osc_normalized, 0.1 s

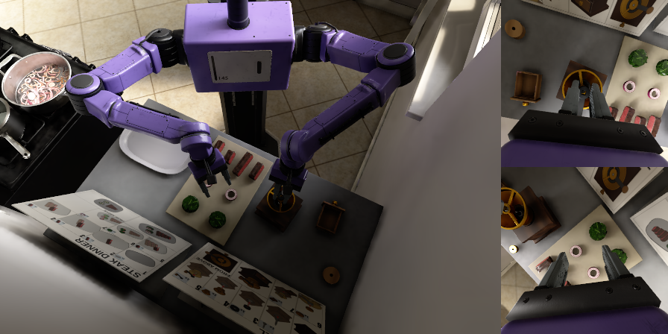R 502 -82 165, 30 17 -94, 50 -87 0, 64. L 539 112 161, 33 -16 -93, -43 -90 0, 23. Base. Camera 836 21 1074, -40 0 -92, 3 100 -1

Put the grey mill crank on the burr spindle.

[0.000, 0.000, 0.000, 0.000, 0.000, 0.000, -0.36, -0.004, -0.002, -0.014, 0.000, 0.000, 0.000, 1.00, 0.000, 0.000, 0.000]
